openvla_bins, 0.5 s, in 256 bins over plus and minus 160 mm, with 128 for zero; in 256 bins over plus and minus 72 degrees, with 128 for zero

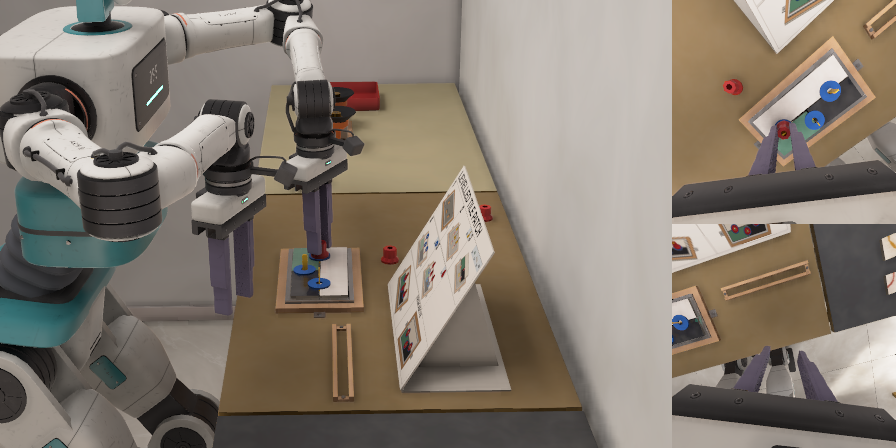R -145 103 1597, 1 92 39, -41 36 -84, 51. L -29 34 1932, 3 92 39, -52 35 -78, 21. Base. Camera 822, -1 -92 -39

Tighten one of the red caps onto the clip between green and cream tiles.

128 128 128 128 128 128 101 128 128 128 129 167 145 22 128 128 128
